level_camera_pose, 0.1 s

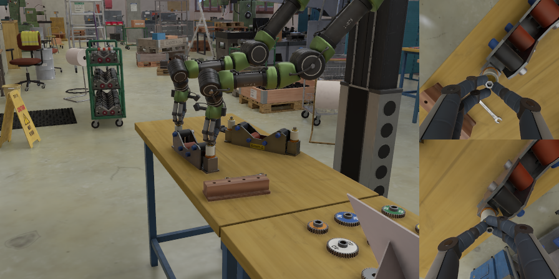R -131 471 1748, -9 100 -3, -28 -5 -96, 1, tips 0 -11 145, 12 3 144, -12 11 147. L 7 471 1471, -11 99 0, 46 5 89, 1, tips 0 12 145, 12 -10 147, -12 -3 144. Base. Camera 595, 0 30 95, 100 0 0
R467618687491600497472495404001t500500500i500500500m500500500 L502618618489599500546505589001t500500500i500500500m500500500 B500500500

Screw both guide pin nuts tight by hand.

R467618687492600497423492437001t500507497m500493497 L501617617490600500588509547000t500492497i500507497
